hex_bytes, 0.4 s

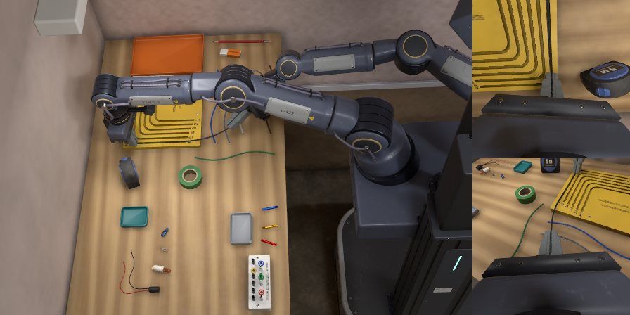R -127 1481 1001, -71 59 -38, -48 0 88, 2. L -399 1494 968, 7 100 0, -14 1 -99, 1. Camera 2368, -7 85 52, 100 8 0

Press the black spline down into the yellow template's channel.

8288138357ED7FE811FF37CB7F67F37B27C4B54FFD
